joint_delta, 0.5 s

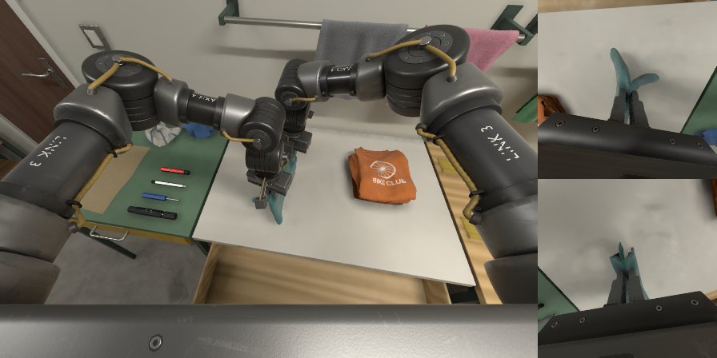R joints 97 1 -119 71 -65 11 6, 602 -74 1013, 7 -3 -100, -42 -91 0, 7. L joints 91 1 -104 103 -73 -12 166, 462 -9 1012, 16 -8 -98, 42 91 0, 9. Torso joints 870. Base. Head 0 54. Camera 123 0 1556, 58 0 -81, 0 -100 0

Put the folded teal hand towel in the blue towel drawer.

R494553551655464437751498 L502558492599519487369496 B500500500
